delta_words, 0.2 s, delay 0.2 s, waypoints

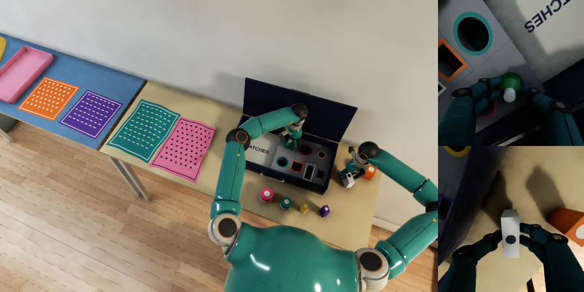R 516 1273 565, 0 100 1, 98 0 20, 21, tips 0 -20 145, 12 19 146, -12 18 147. L 279 1274 746, 0 100 -2, -46 2 89, 28, tips 0 23 145, 12 -23 146, -12 -22 146. Base. Camera 1329, -4 87 50, 100 4 0

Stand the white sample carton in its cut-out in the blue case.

R left 9 up 78 away 1 cw 1 close 15t500510496i500493498m500492498 L up 15 open 8t500505500i500495500m500495500 B500500500
